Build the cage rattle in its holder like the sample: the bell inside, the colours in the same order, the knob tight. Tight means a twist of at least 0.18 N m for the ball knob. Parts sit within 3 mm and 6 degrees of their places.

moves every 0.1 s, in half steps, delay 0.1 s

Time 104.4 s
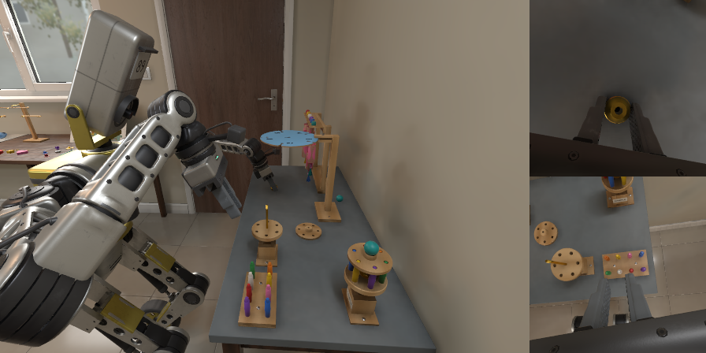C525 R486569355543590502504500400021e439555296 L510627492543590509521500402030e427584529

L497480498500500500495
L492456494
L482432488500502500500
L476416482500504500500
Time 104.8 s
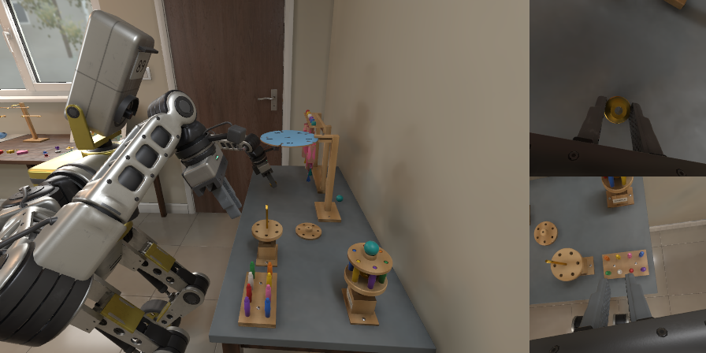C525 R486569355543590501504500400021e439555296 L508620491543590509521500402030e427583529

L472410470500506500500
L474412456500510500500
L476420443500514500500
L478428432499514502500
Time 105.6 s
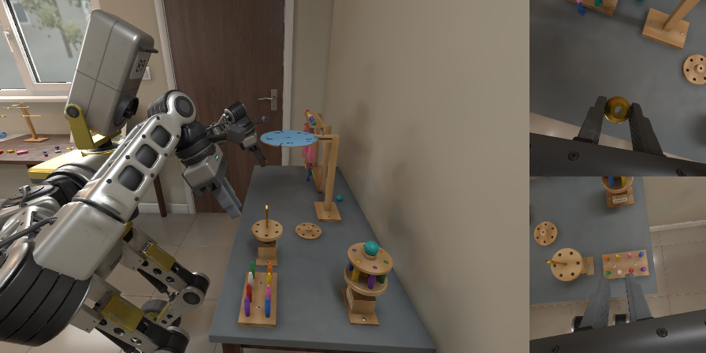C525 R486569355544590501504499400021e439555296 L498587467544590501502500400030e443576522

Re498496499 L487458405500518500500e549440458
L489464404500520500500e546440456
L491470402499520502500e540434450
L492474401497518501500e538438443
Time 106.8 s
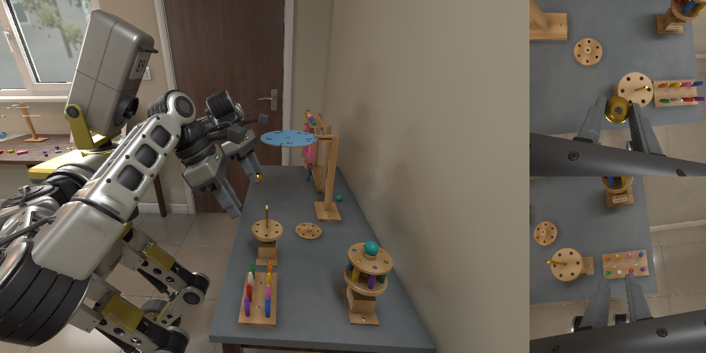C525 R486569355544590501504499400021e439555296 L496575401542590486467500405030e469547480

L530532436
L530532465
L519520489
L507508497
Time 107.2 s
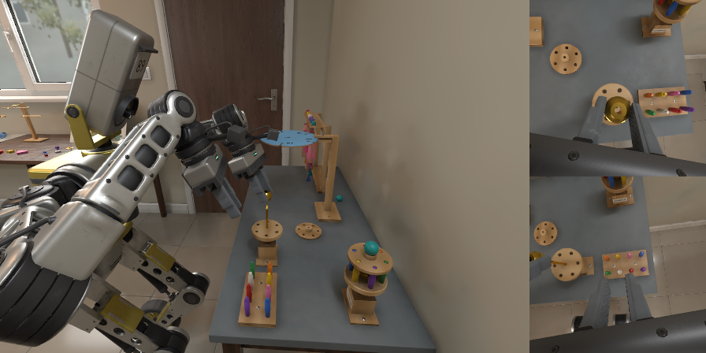C525 R486569355543590501504499400021e439555296 L501581390541590486466500406030e472549467

hold
hold
L499506502
L497514501
L497524501
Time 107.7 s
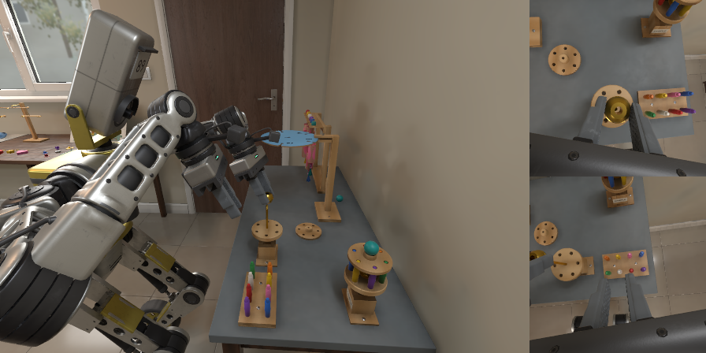C525 R486569355544590502504500400021e439555296 L502582389542590485466500406030e472550467

L500534500
L500548500
L500558500
L499558502
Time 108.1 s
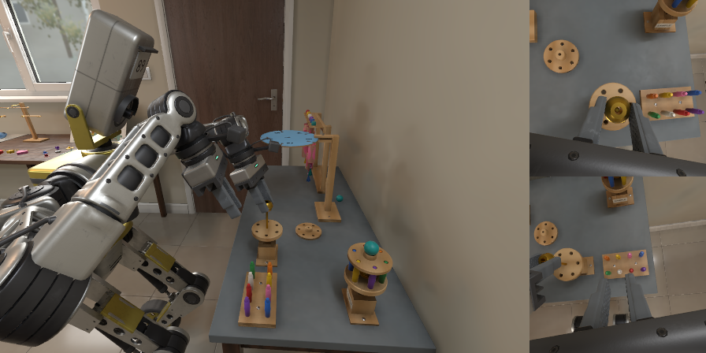C525 R486569355543590502504500400021e439555296 L502589389542590485466500406030e473554468

L501552503
L500540500
L500528500
L500512500
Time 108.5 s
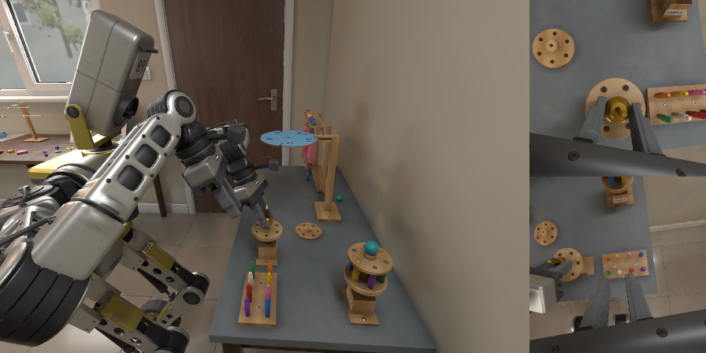C525 R486569355543590502504500400021e439555296 L502601390542590485466500406030e474560469

hold
hold
L500500500500500500512
hold
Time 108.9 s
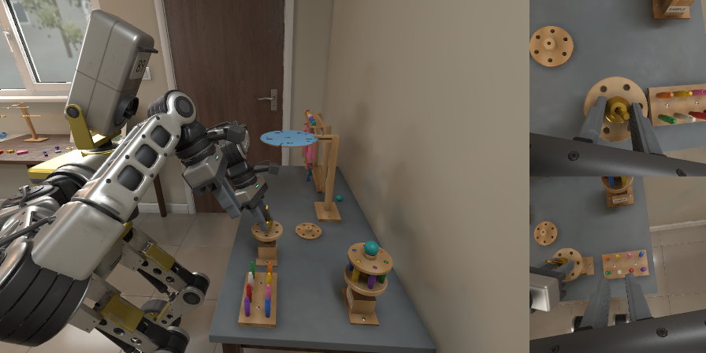C525 R486569355543590502504500400021e439555296 L502602390542590485466500406030e474561469

hold
hold
R503502499 L497498501
R518516502e500500500 L479490506
R534534503e500502500 L461482519
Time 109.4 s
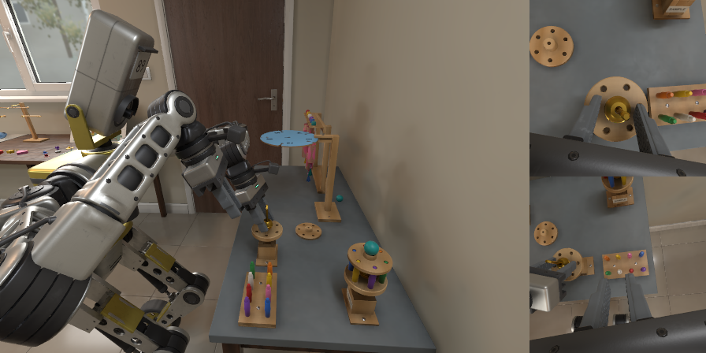C525 R486569355544590502504500400021e439555296 L502602390542590485466500406042e474561469

R545556504500498500500e504518501 L457490550499496497500
R550576504500496500500e506532499 L466506580500492493500
R544590506500494500500 L485520598499488490500
R536596504500494500500 L502526605499484487500
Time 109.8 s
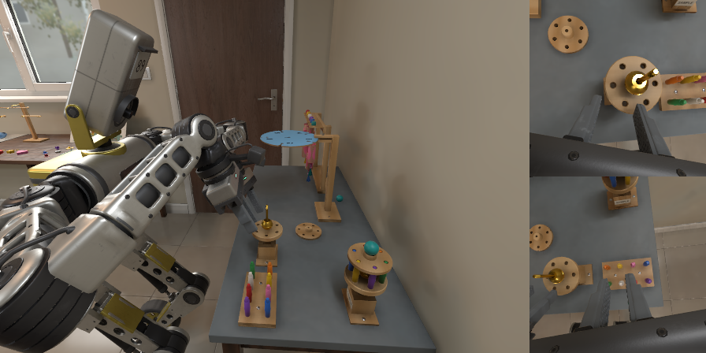C525 R494578356543590502505500400021e440558296 L494600397544589486468500405042e472560479

R529598503500494500500 L518528603497482486500e462518593
R522596503e498554499 L531526602498482484500e456514588
R513580502501498498500 L540522599498482484500e452516583
R506558502 L547520596498482484500e450518575
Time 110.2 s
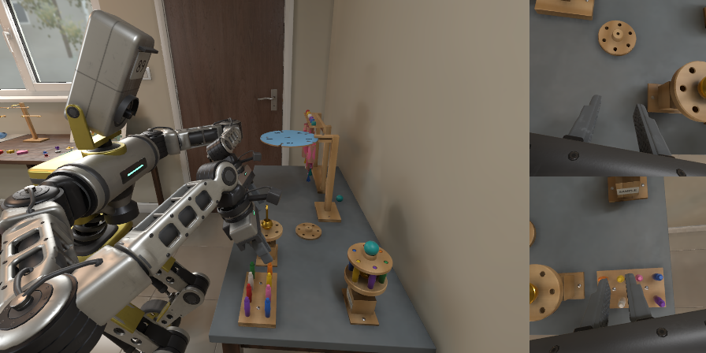C525 R501599357543590504510499400021e440569296 L495606420554584490480501402042e464564500

R503530499 L554518596499482483500e451516563
R500510500 L559514592498482482500
L564512588497484486500
L570508585499486487500
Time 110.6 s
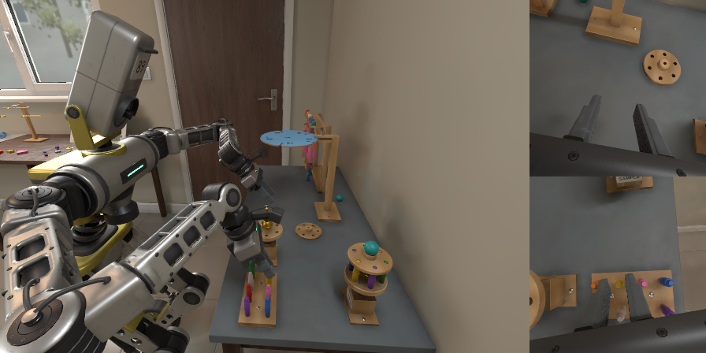C525 R503610357543590504510500401021e439573295 L508610443566575498495501400042e453568514

L573506582499488490500
L572502577500492493500
L562500563e484494513
L548500547499498497500
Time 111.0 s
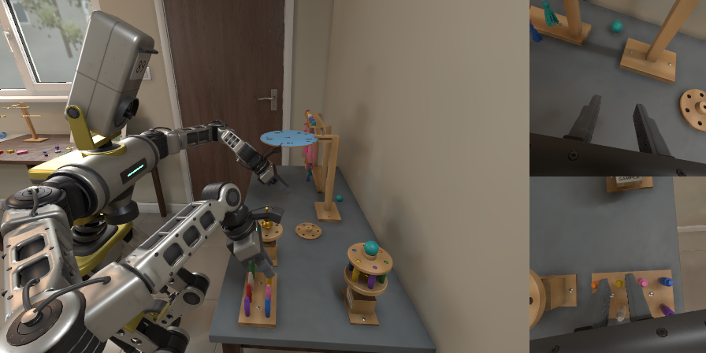C525 R503610357543590504510500401021e439573295 L522612459571570503503500400042e446570520

L527498525
hold
L500500500500500500500
hold
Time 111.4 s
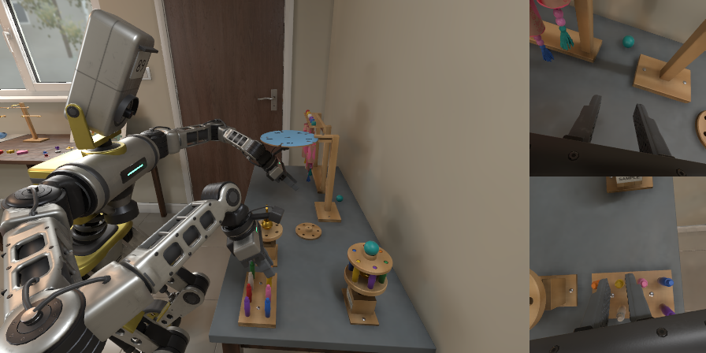C525 R503610357543590504510500401021e439573295 L530612468572569503504500400042e445569521

R500502500
R500516500
R500532500
R499540502
R499536502
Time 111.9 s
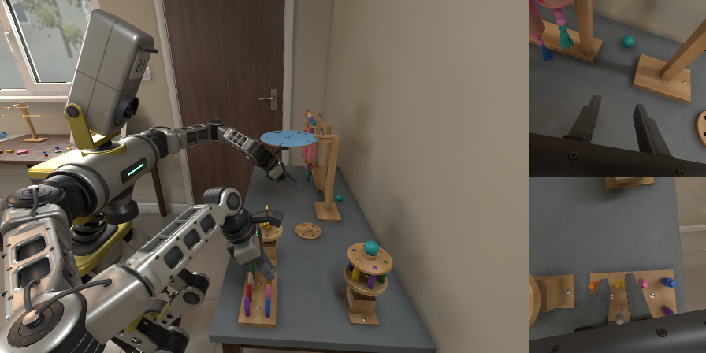C525 R503613357543590504510500401021e439574295 L530612467572569503504500400042e445569521

R500522500
hold
hold
R500500500500500500479
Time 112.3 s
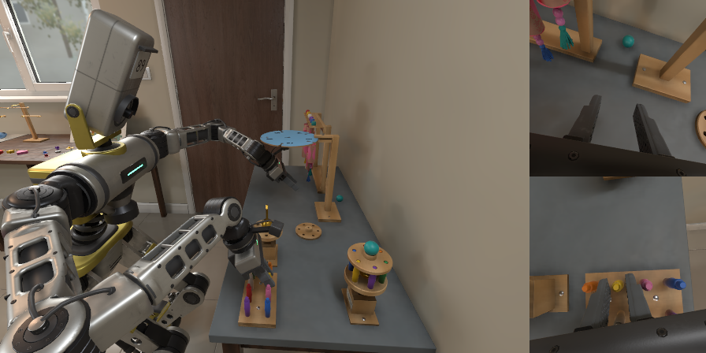C525 R503618357543590504510500401021e439577295 L530612467572569503504500400042e445569521

hold
hold
hold
R499498502
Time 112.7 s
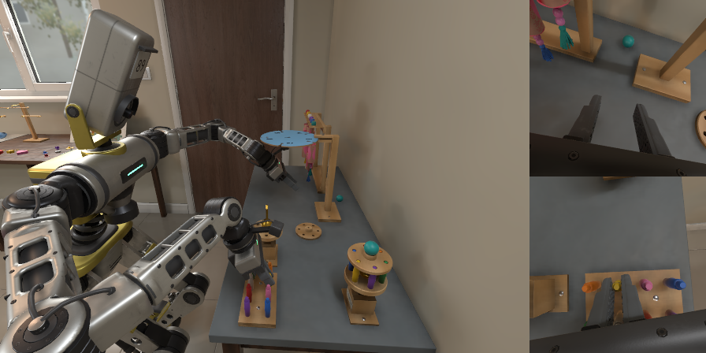C525 R503618357543590504510500401011e439577295 L530612467572569503504500400042e445569521

R499482502
R501464503
R508444517500496500500
R516432534500492500500
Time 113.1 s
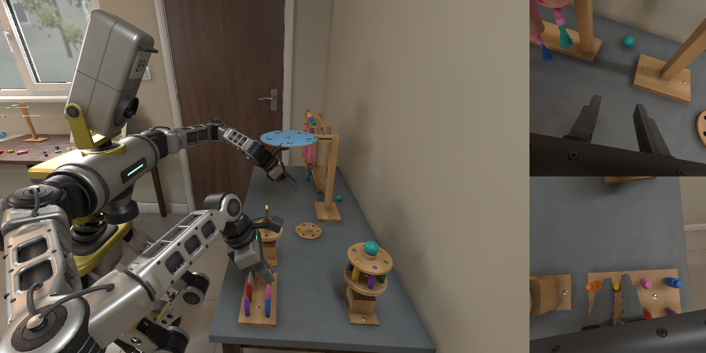C525 R503614357543590504510500401011e439575295 L530612467572569503504500400042e445569521

R522430553499484502500
R526434570500476500500
R528442581500472500500
R526448587500472500500
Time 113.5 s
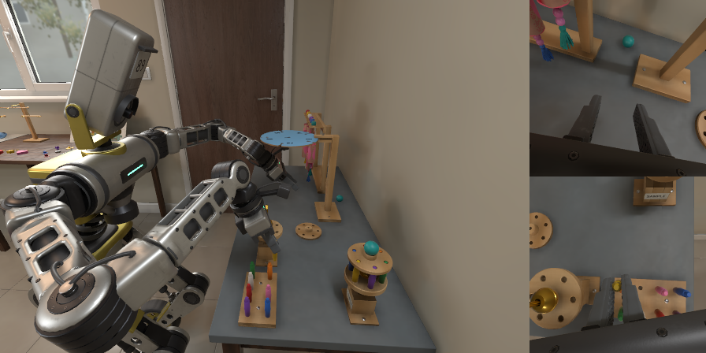C525 R506602366542590508519500402011e448569304 L530612467572569503504500400042e445569521

R520460593501474498500
R510476593501478498500
R494500570501488498500
R482518541500496500500
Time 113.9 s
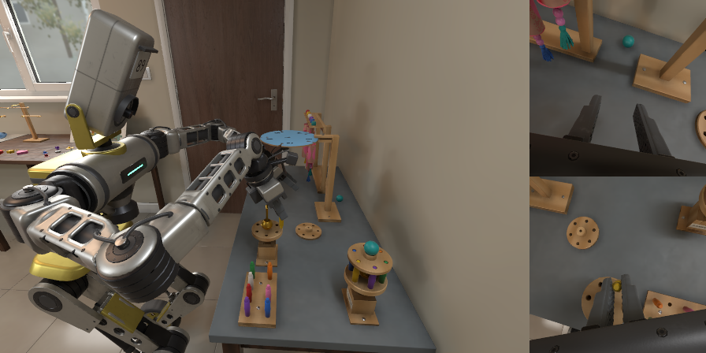C525 R511592385540590516539500408011e457564318 L530612467572569503504500400042e445569521

R484516516
R494506506
hold
hold
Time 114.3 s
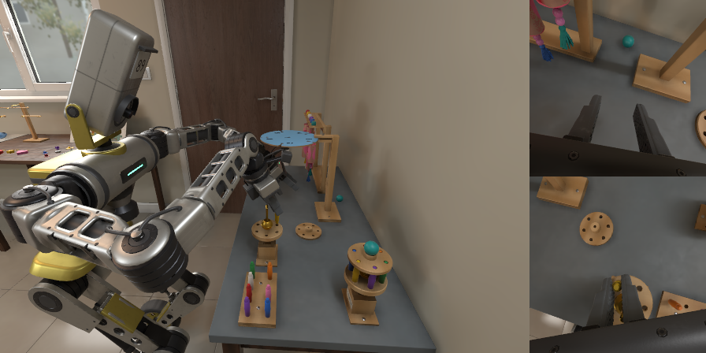C525 R509594394539590518542500409011e458565321 L530612467572569503504500400042e445569521

R500506500
R500512500
R500518500
R500518500
hold
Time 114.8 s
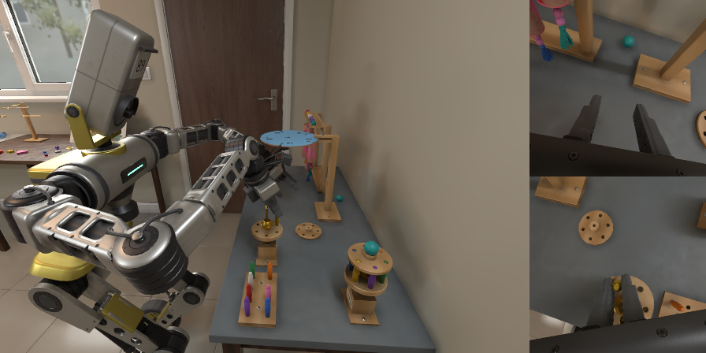C525 R509596394539590518542500409011e458566321 L530612467572569503504500400042e445569521

hold
hold
R500502500500500500510
R500502500500500500504
